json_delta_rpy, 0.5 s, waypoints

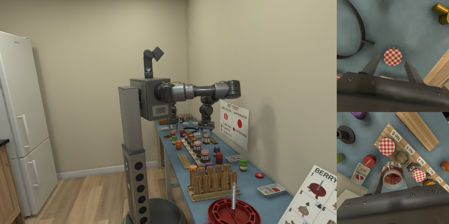R 363 -255 171, 0 0 -100, -60 80 0, 51. L 461 432 43, 0 0 -100, -98 17 0, 68. Base. Camera -492 -1348 692, 44 87 -22, 89 -46 -5

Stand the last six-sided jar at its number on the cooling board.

{"right": {"position": {"x": -20.1, "y": 37.9, "z": -79.0}, "rotation": {"roll": 0.2, "pitch": -0.1, "yaw": 5.4}, "grip": 0.37}, "left": {"position": {"x": 0.2, "y": -1.0, "z": 0.0}}}
